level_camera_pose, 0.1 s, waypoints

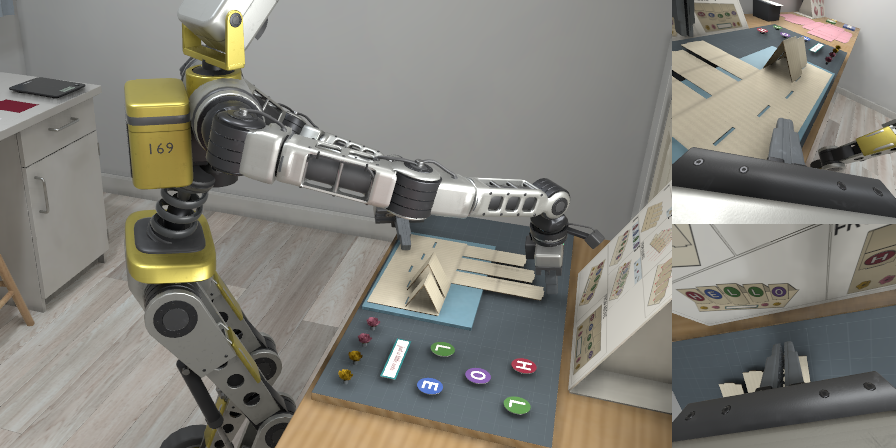R 449 769 1324, 23 96 16, -27 22 -94, 4. L 176 777 1502, 10 44 -89, -99 1 -11, 0. Base. Camera 817, 1 44 90, 100 -3 0
R612692581523596516473522406004 L544694626510544411401501489000 B500500500

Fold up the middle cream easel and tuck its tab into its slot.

R612693581522596516473522406007 L544698626510546412401501489000
